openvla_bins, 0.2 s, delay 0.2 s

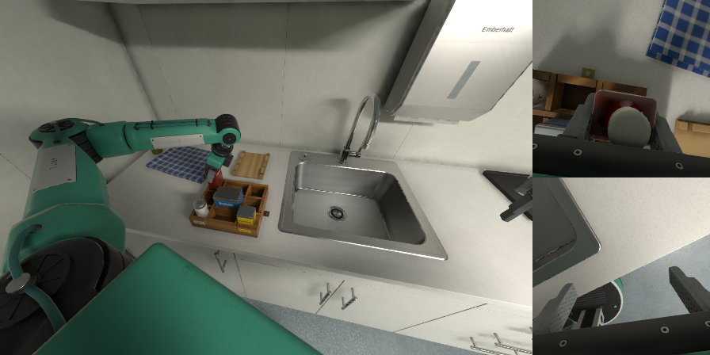R 611 108 388, 0 74 68, 87 33 -36, 110. L -200 -15 673, -40 61 68, 20 -67 72, 54. Base. Camera 559, 0 -74 -68

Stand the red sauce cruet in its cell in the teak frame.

128 128 128 128 128 128 255 128 131 131 128 128 128 102 128 128 128
